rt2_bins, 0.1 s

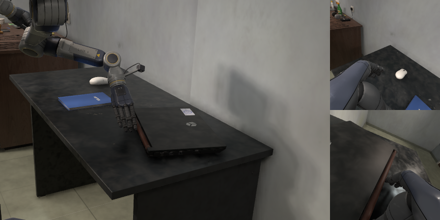R 249 -431 27, 8 -18 -98, -88 -47 1, 96, tips 23 -15 122, 22 104 125, 4 106 125, -13 107 122, -28 105 102. L 478 52 286, 16 -69 -71, -95 -29 7, 96, tips 15 12 123, 21 -106 124, 4 -106 125, -13 -107 122, -28 -104 102. Camera -1060 -835 582, 92 19 -34, 23 -97 5

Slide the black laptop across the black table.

0 127 127 142 128 128 129 0 126 128 128 128 128 128 128 128 128 128 128 128 128 128 128 128 128 128 128 128 128 0 128 128 128 128 128 128 128 128 128 128 128 128 128 128 128
